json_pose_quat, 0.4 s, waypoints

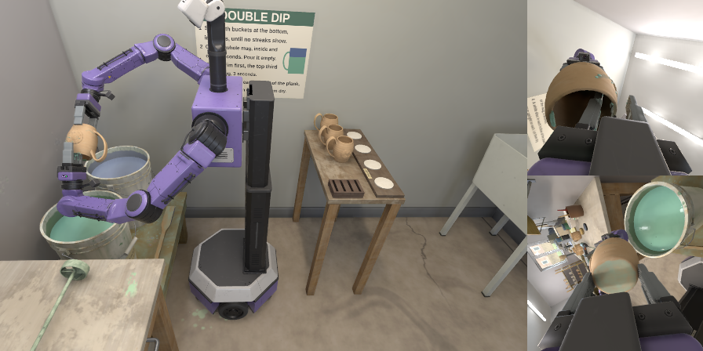R 567 30 1070, -2 82 -57, -2 -57 -82, 80. L 568 138 1050, 0 -60 80, 0 80 60, 44. Base. Camera -43 1076 1629, -7 -80 -60, -100 5 5
{"right": {"position": [0.567, 0.030, 1.070], "rotation": [0.461, -0.887, 0.007, 0.014], "gripper": 0.080}, "left": {"position": [0.568, 0.138, 1.050], "rotation": [0.949, 0.314, -0.001, -0.001], "gripper": 0.044}, "base": [0.000, 0.000, 0.000]}

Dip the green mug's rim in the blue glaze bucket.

{"right": {"position": [0.566, 0.028, 1.075], "rotation": [0.445, -0.895, 0.004, 0.013], "gripper": 0.069}, "left": {"position": [0.567, 0.159, 1.019], "rotation": [0.952, 0.306, 0.007, -0.006]}}
